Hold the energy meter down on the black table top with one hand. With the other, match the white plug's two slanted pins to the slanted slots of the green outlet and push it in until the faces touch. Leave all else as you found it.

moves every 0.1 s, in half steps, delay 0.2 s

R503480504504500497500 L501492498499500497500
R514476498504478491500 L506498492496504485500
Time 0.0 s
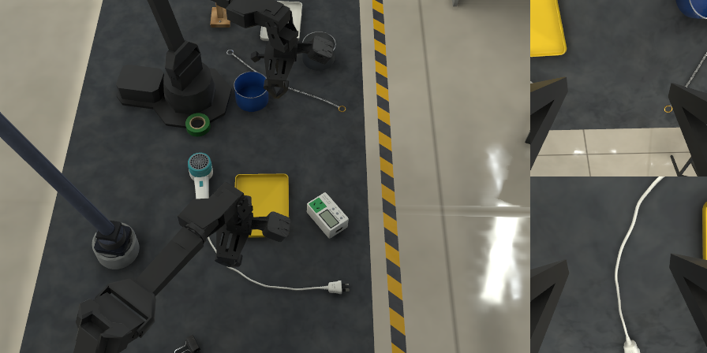C557 R473834420499600499518501598066 L498807509499600501519499598066

R533470492505444480496 L512508481492512467500
R552470485504412473500 L515520470488520452500
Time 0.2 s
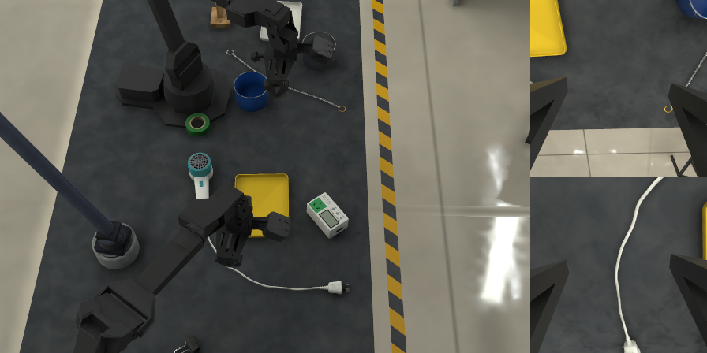C557 R473834420499600499518501598066 L498807509499600501519499598066

R562468484502398470500 L518528460485526444500
R564466483496396467500 L521534452485530444500
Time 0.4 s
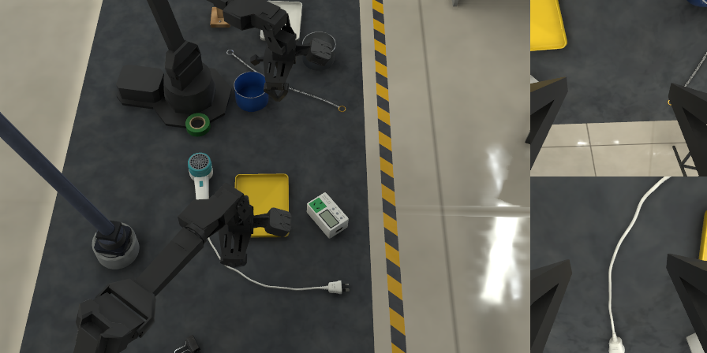C557 R475835419503600499499502600062 L500809507508600499522499598066

R564470487492396467495 L523536449485532446500
R561472490486394469500 L525538450484534447500
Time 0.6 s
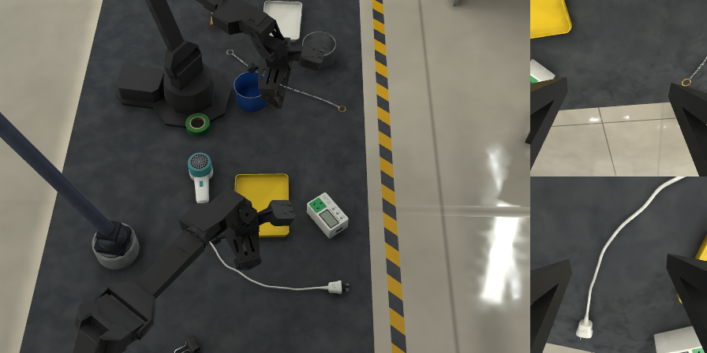C557 R480836418510600500468504595062 L501813504522597495529498596066

R561472490484394470500 L526542448484534452500
R562474488479396470500 L524548447485534457500
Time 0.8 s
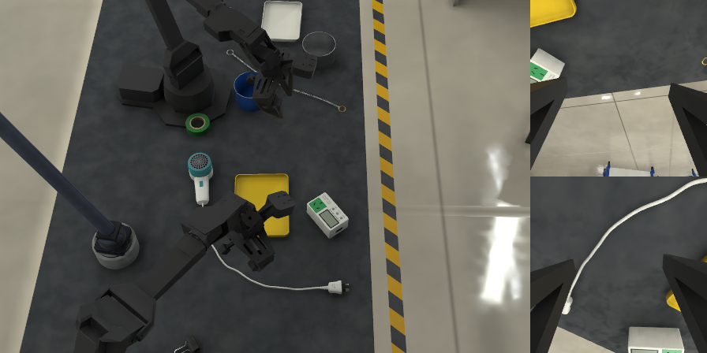C557 R484837416517599500440511580057 L503817500535593489537497593066

R561480485477398471496 L522554446486532464500
R561484485471398472500 L522558446486532469500
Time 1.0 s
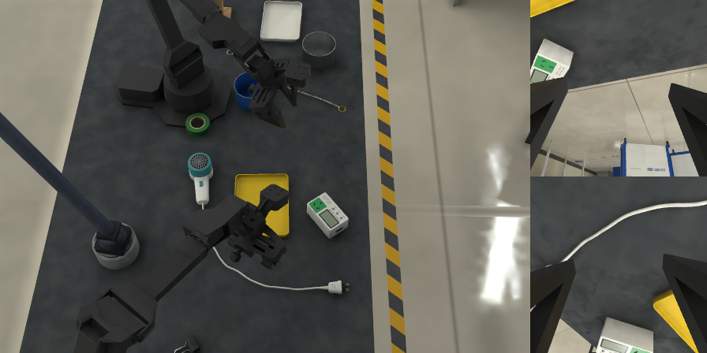C557 R489837416523597500419520555057 L505821496545587481546495589066

R558492486466398474500 L523558449487532471500
R558500486463400475500 L521552448484534474500
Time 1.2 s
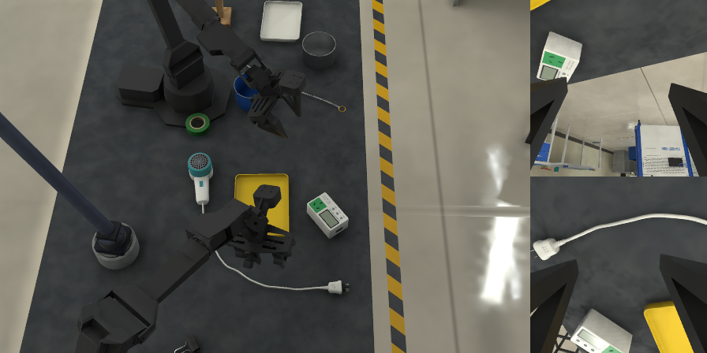C557 R493838415530595500408529526053 L507826491551582474553494585066

R558514486460400478496 L519548447482534478500
R555518487459408480500 L516544450480532481500
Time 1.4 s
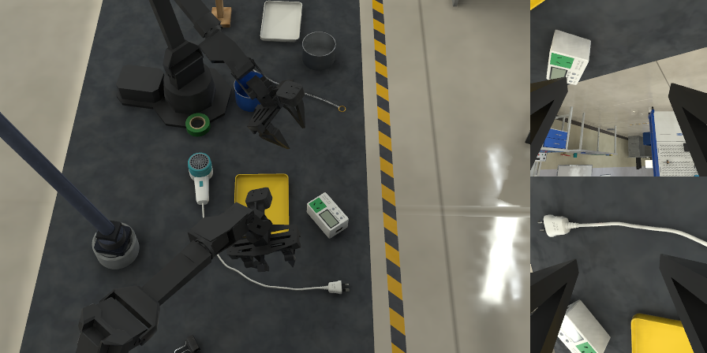C557 R498838413536593500407536494053 L509831487555577467560492580066

R551514487461418481500 L518538455481526484500
R546504492464428482500 L518534460482522487500
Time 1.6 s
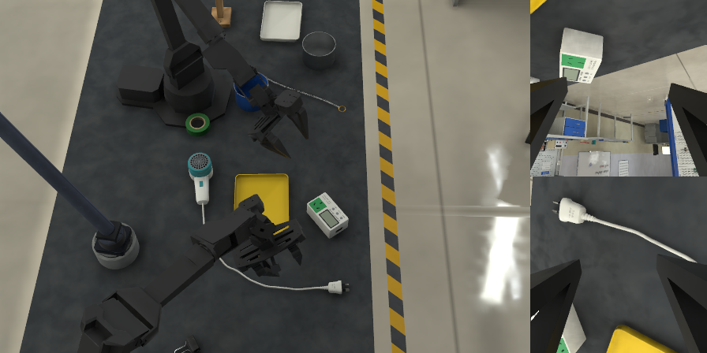C557 R502840412541591500416538462049 L510835483555572458567492574066

R546500494462424481500 L519532456480524490500
R551498492456416481496 L521530448477526493500
